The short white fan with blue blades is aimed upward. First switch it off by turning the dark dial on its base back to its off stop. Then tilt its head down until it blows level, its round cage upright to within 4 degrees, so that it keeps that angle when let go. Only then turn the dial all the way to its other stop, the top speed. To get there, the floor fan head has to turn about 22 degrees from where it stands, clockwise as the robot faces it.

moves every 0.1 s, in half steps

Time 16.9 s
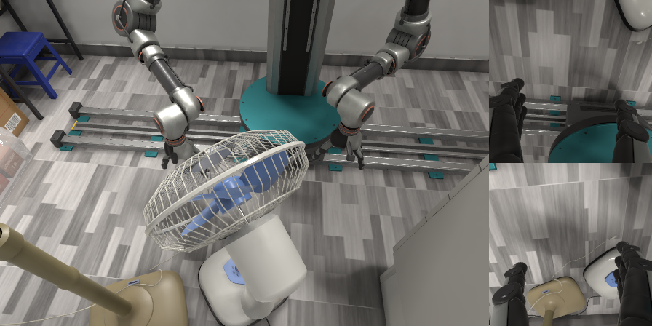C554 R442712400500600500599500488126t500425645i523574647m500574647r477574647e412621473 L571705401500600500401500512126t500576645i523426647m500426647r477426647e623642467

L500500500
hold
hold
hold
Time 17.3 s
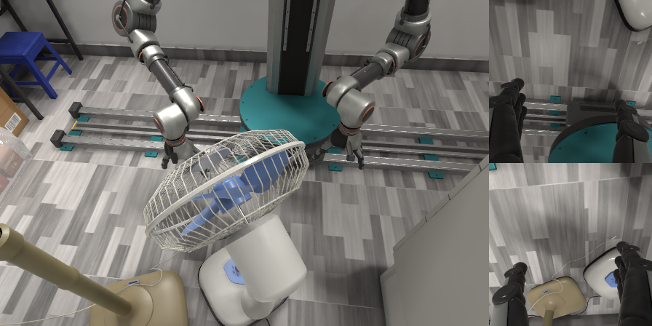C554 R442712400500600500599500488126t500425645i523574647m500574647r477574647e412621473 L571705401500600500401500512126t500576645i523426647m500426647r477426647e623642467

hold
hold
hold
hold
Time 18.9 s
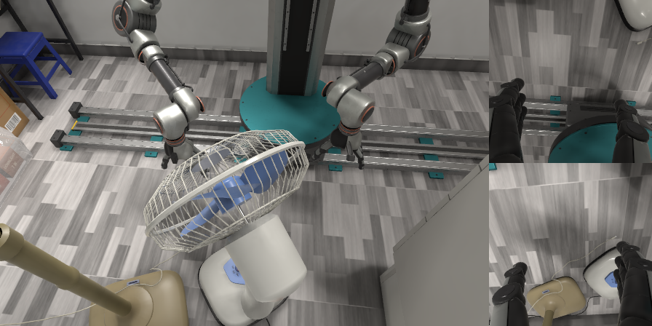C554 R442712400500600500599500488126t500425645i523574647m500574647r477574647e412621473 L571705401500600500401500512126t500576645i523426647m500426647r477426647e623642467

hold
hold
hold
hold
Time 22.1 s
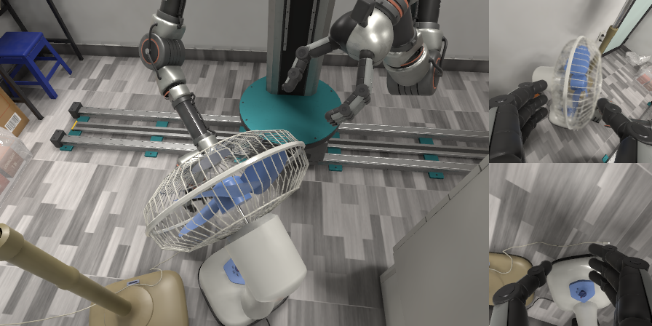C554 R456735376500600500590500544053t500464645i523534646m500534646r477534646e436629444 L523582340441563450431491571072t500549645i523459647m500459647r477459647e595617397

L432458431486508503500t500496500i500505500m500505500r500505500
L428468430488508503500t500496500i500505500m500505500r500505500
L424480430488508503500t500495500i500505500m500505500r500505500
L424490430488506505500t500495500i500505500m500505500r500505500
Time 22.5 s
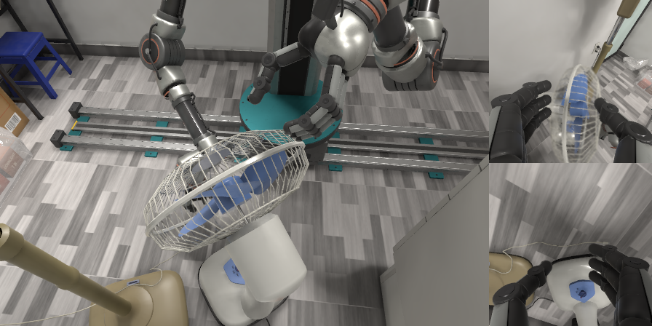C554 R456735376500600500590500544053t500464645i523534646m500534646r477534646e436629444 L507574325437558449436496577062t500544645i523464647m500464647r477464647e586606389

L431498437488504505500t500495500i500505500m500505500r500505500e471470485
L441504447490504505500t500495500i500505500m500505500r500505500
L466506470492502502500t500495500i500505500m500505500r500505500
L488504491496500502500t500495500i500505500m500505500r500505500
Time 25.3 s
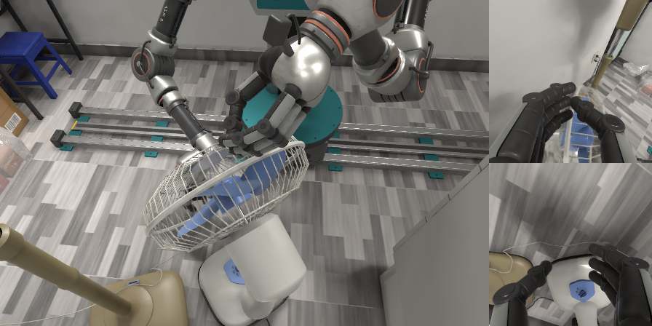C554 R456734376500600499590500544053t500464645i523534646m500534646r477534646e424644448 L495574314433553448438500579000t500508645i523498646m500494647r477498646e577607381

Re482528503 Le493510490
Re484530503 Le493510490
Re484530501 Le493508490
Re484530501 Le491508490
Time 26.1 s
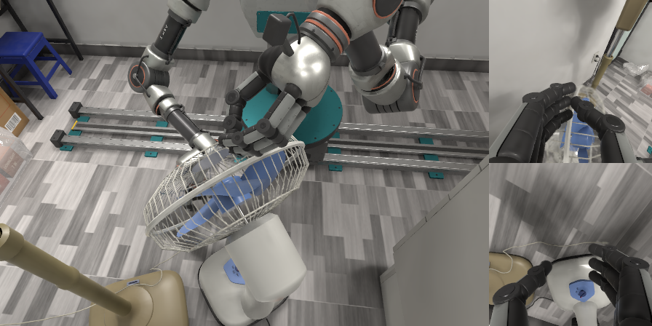C554 R456734376500600499590500544053t500464645i523534646m500534646r477534646e417657450 L494574314433553448438500579000t500509645i523498646m500494647r477498646e574611377

Re488530497 Le494506494
Re490530497 Le494506494
Re490530497 Le494506496
Re490530497 Le494506496
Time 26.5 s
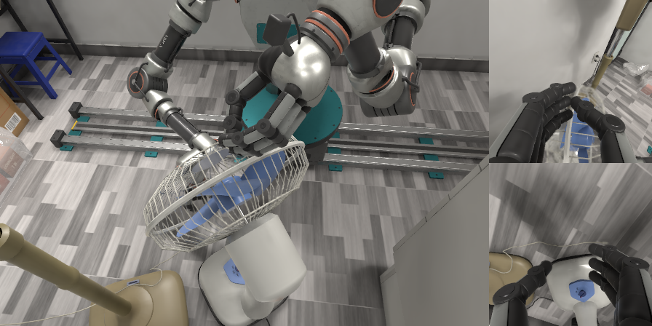C554 R456734376500600500590500544053t500464645i523534646m500534646r477534646e414664450 L495574314433553448438500579000t500509645i523498646m500494647r477498646e572612376

Re490530495 Le494506496
Re490530495 Le494504498
Re490530495 Le494504498
Re490530495 Le496504498
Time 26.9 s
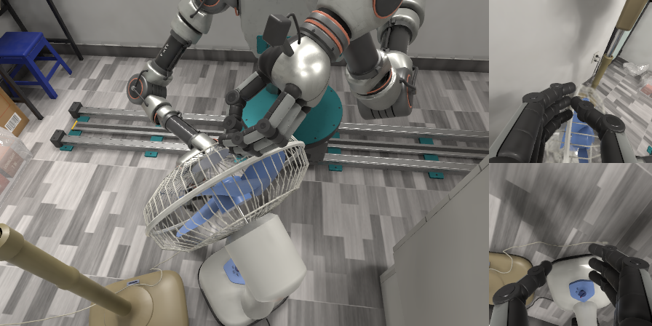C554 R456734376500600499590500544053t500464645i523534646m500534646r477534646e412670449 L494574314433553448438500579000t500509645i523498646m500494647r477498646e571613375

Re492530492 Le496504500
Re494530492 Le496504500
Re494530492 Le496502502
R500502500e494530492 Le496502502
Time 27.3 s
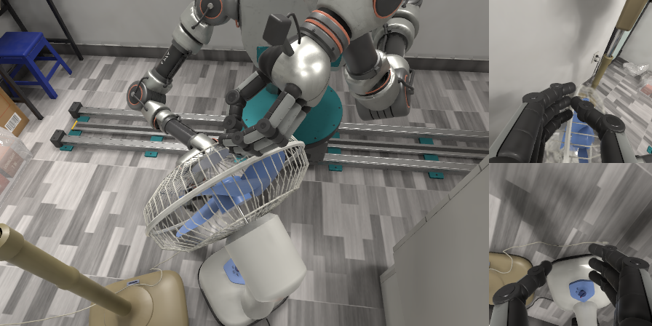C554 R456734376500600500590500544053t500464645i523534646m500534646r477534646e410677448 L495574314433553448438500579000t500509645i523498646m500494647r477498646e570613375

Re494526492 Le496502502
Re496520494 L500500500e496502504
Re498518494 Le498502502
Re498516494 Le498502502
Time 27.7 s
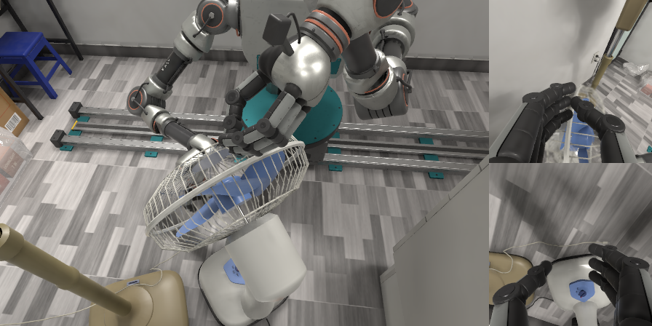C554 R456734376500600500590500544053t500464645i523534646m500534646r477534646e408682447 L495574314433553448438500579000t500509645i523498646m500494647r477498646e569613376

Re498516494 L500502500e498502502
Re498514496 Le498502502
hold
R500502500e498508496 Le500502502
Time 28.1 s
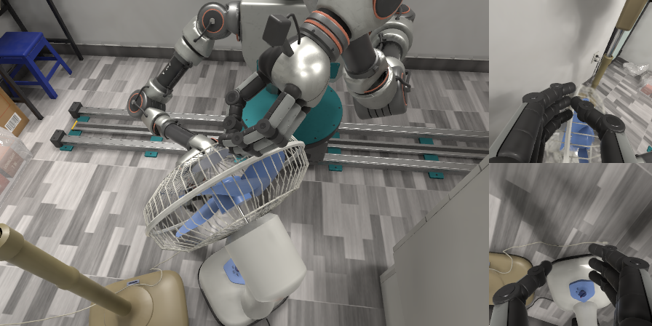C554 R456734376500600500590500544053t500464645i523534646m500534646r477534646e408684446 L494574314433553448438500579000t500509645i523498646m500494647r477498646e569613377

Re498508496
hold
Lm500503499
hold
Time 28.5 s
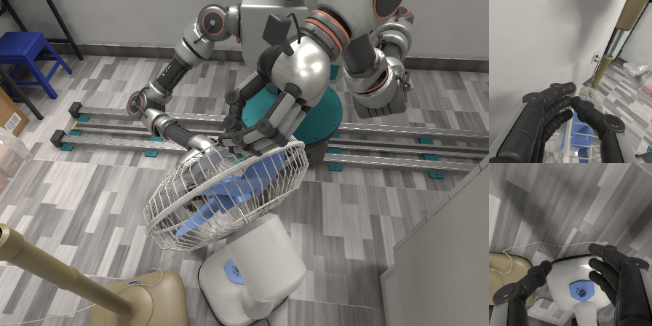C554 R456734376500600500590500544053t500464645i523534646m500534646r477534646e407685446 L495574314433553448438500579000t500509645i523498646m500494647r477498646e569613377

hold
hold
Lm500504499
hold
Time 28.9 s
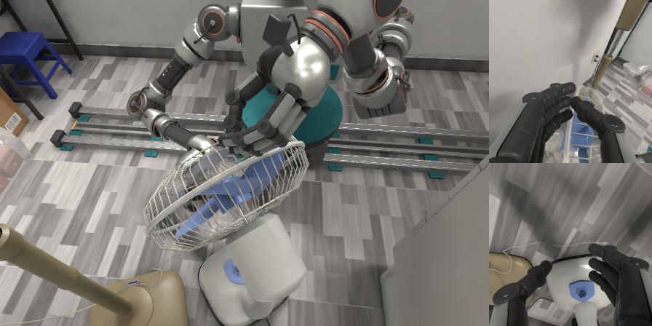C554 R456735376500600500590500544053t500464645i523534646m500534646r477534646e407685446 L495574314433553448438500579000t500509645i523498646m500494647r477498646e569614377

hold
hold
hold
hold
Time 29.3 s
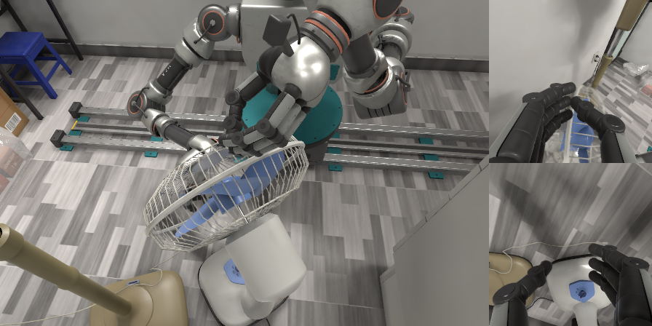C554 R456735376500600500590500544053t500464645i523534646m500534646r477534646e407685446 L495574314433553448438500579000t500509645i523498646m500494647r477498646e569614377

Lm500503499
hold
hold
hold
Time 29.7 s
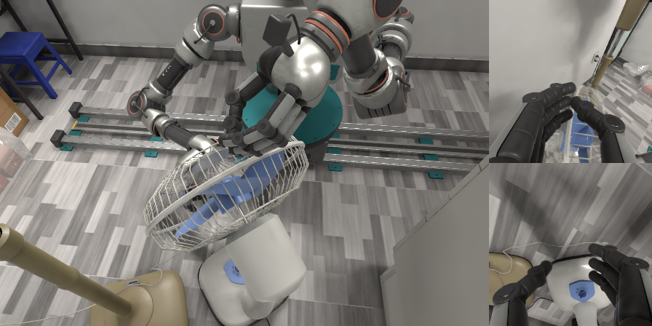C554 R456735376500600500590500544053t500464645i523534646m500534646r477534646e407685446 L495574314433553448438500579000t500509645i523498646m500494647r477498646e569614377

hold
hold
hold
hold
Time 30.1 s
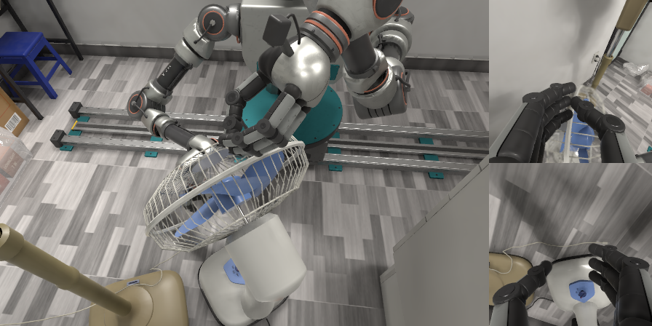C554 R456735376500600500590500544053t500464645i523534646m500534646r477534646e407685446 L495574314433553448438500579000t500509645i523498646m500494647r477498646e569614377

hold
hold
hold
hold
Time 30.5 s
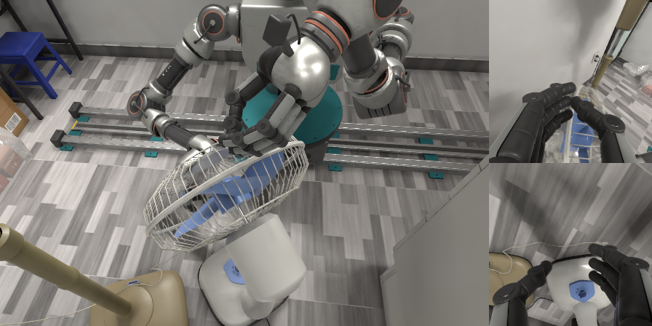C554 R456735376500600500590500544053t500464645i523534646m500534646r477534646e407685446 L495574314433553448438500579000t500509645i523498646m500494647r477498646e569614377

hold
hold
hold
hold
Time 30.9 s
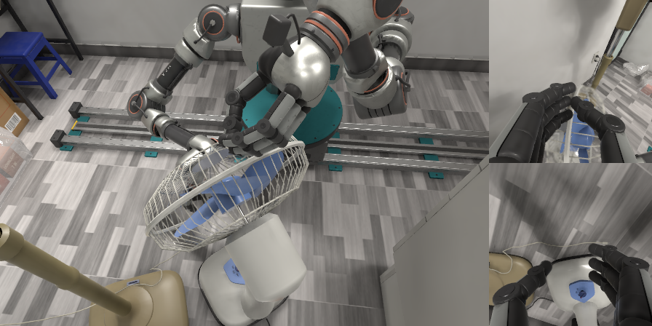C554 R456735376500600500590500544053t500464645i523534646m500534646r477534646e407685446 L495574314433553448438500579000t500509645i523498646m500494647r477498646e569614377

R519526471500492498500
R535552444500482498500
R543560434500478498500
R545558432498478498500
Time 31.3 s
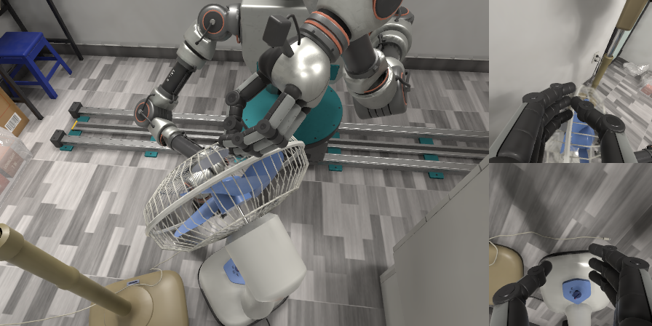C554 R462744366501600501585499553053t500464645i523534646m500534646r477534646e415689438 L495574314433553448438500579000t500509645i523498646m500494647r477498646e569614377

R546556430498480498500
R548554429498478498500
R550548427498478500500
R550538425498478502500
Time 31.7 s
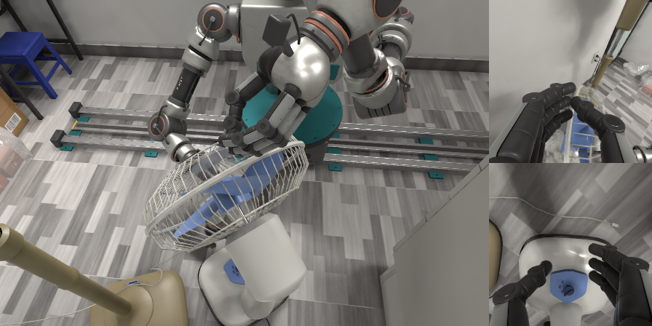C554 R472756351503600501575497566053t500464645i523534646m500534646r477534646e430691425 L494574314433553448438500579000t500509645i523498646m500494647r477498646e569613377

R552524423498478502500
R554512425498478502500
R547500434498480502500
R535490448498486502500
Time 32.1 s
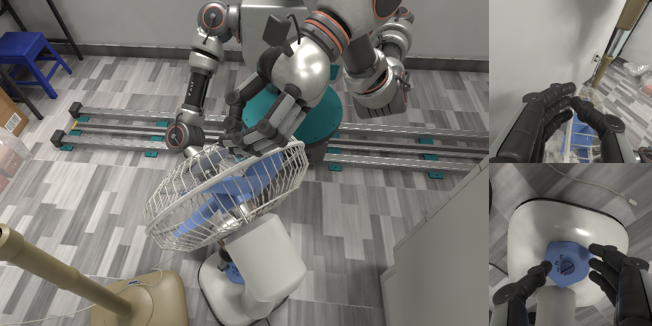C554 R483759335501600502564498577053t500464645i523534646m500534646r477534646e447687411 L495574314433553448438500579000t500509645i523498646m500494647r477498646e569613377

R521490471
R508496492498498502500
hold
hold
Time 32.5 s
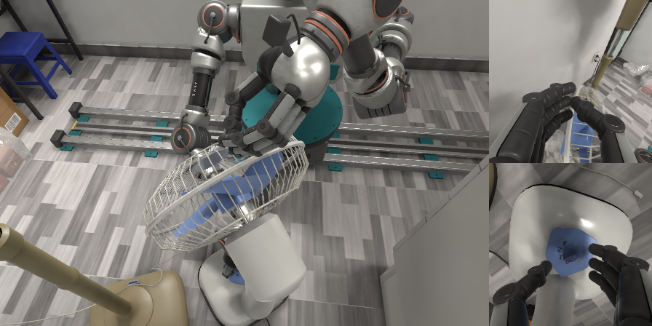C554 R486758331500600501561499579053t500464645i523534646m500534646r477534646e451685408 L494574314433553448438500579000t500509645i523498646m500494647r477498646e569614377

hold
hold
hold
hold
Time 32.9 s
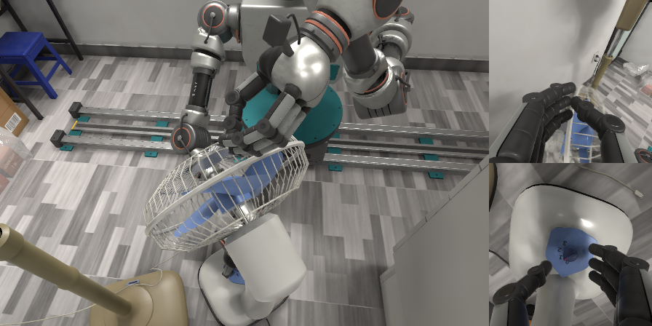C554 R486758331500600501561499579053t500464645i523534646m500534646r477534646e451685408 L495574314433553448438500579000t500509645i523498646m500494647r477498646e569614377

hold
hold
hold
hold
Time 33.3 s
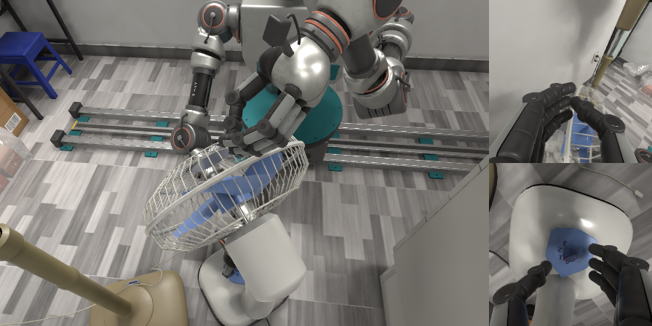C554 R486758331500600501561499579053t500464645i523534646m500534646r477534646e451685408 L495574314433553448438500579000t500509645i523498646m500494647r477498646e569614377

hold
hold
hold
hold
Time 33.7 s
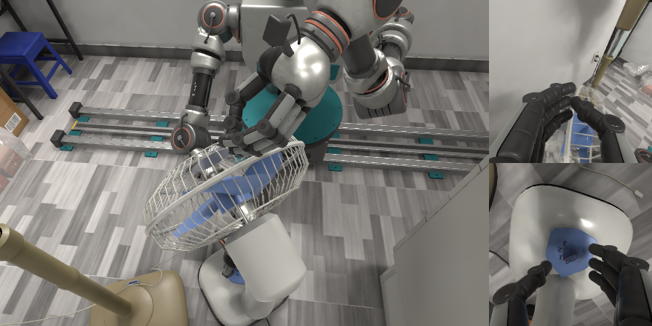C554 R486758331500600501561499579053t500464645i523534646m500534646r477534646e451685408 L495574314433553448438500579000t500509645i523498646m500494647r477498646e569614377

hold
hold
hold
hold
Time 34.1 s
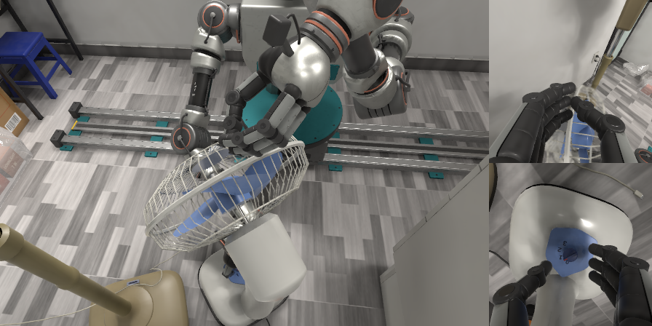C554 R486758331500600501561499579053t500464645i523534646m500534646r477534646e451685408 L495574314433553448438500579000t500509645i523498646m500494647r477498646e569614377

hold
hold
hold
R500510500t500501500i500499500m500499500r500499500
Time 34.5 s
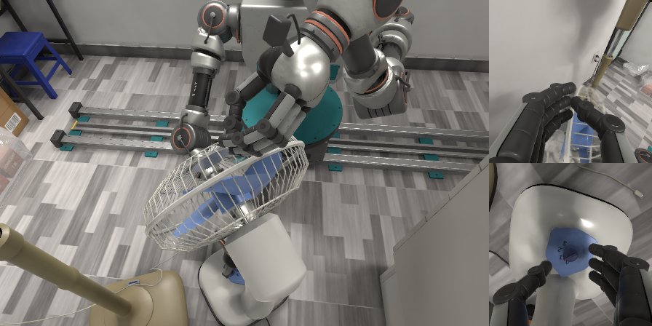C554 R486758331500600501561499579053t500464645i523534646m500534646r477534646e451685408 L495574314433553448438500579000t500509645i523498646m500494647r477498646e569614377

R500520498t500507500i500494500m500494500r500494500
R502524498t500512500i500488500m500488500r500488500
R502524500t500512500i500488500m500488500r500488500
R500524500t500512500i500488500m500488500r500488500
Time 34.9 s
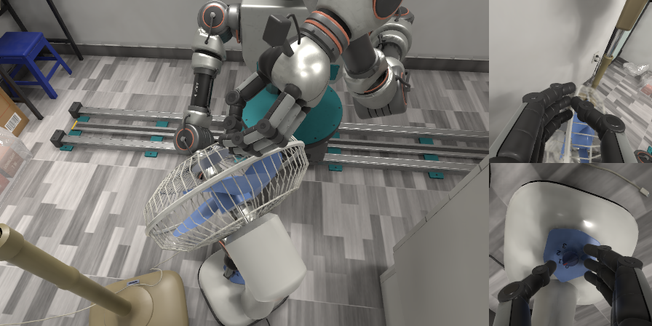C554 R486763331500600501561499579036t500472645i523525646m500525646r477525646e453686408 L495574314433553448438500579000t500509645i523498646m500494647r477498646e569614377

R500524500t500512500i500489500m500489500r500489500
R500518500t500503499i500499500m500499500r500499500
R500512500t500501500i500499500m500501500r500499500
R500510500t500501500m500499500
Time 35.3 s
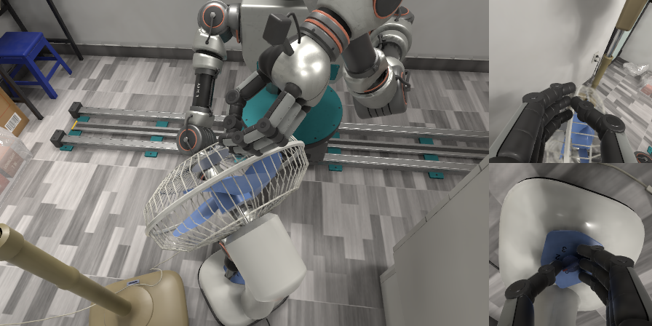C554 R486766331500600501561499579025t500479645i523519646m500521647r477519646e455687408 L495574314433553448438500579000t500509645i523498646m500494647r477498646e569614377

Rt500504499i500497499m500495499r500497499
Rt500508498i500495499m500493499r500495499
R500500500500498500500t500509497
R500500500500490498500t500509497m500494498
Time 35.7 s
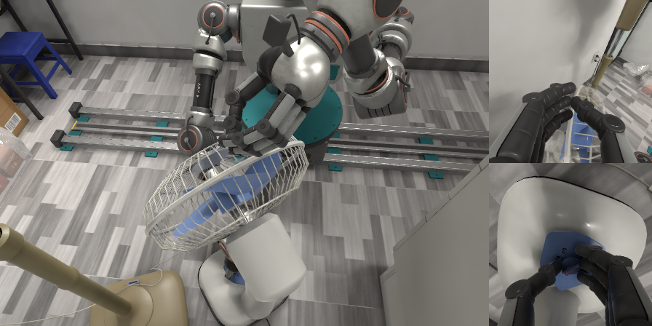C554 R486767331500600501561499579023t500480645i523515646m500520647r477515646e456687408 L495574314433553448438500579000t500509645i523498646m500494647r477498646e569614377

R502500502500478498500m500493498
R502500502500452500500i500499500r500499500
R502500500500426500500
R502498500500416500500
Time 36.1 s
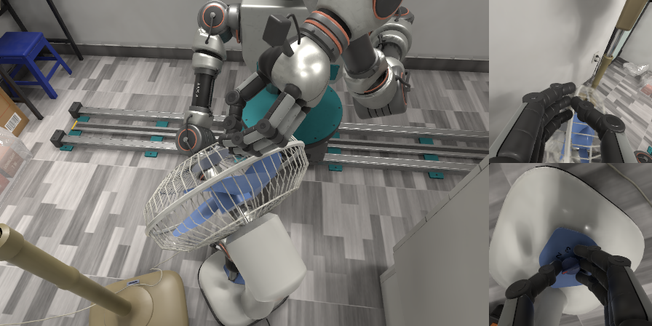C554 R486767331500600501530499595022t500480645i523514645m500520647r477514645e454685407 L495574314433553448438500579000t500509645i523498646m500494647r477498646e569614377

R500498502500418500500
R500500502500432498500
R500500502500452498500
R500500502500474500500
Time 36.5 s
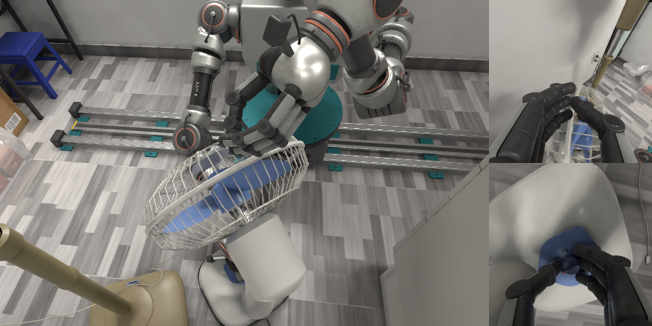C554 R486767331500600500481500598022t500480645i523513645m500520647r477513645e452683406 L495574314433553448438500579000t500509645i523498646m500494647r477498646e569614377

hold
hold
hold
L500502500
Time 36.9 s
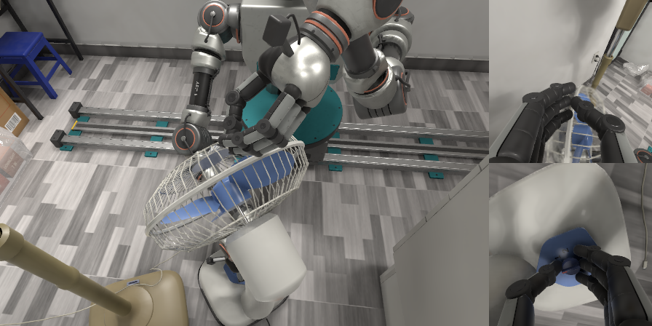C554 R486767331500600500477500597022t500480645i523513645m500520647r477513645e452683406 L495574314433553448438500579000t500509645i523498646m500494647r477498646e569614377

L498514502e512510493
L498528504e521524489
L498534504e519530489
L496534506e508534494
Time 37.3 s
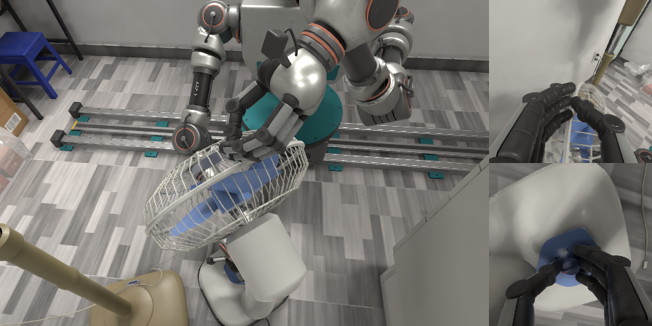C554 R486767331500600500477500597022t500480645i523513645m500520647r477513645e452683406 L494579314434553447438500578000t500509645i523498646m500494647r477498646e572618375

L493526510
L491518514
L485514525
L478520531
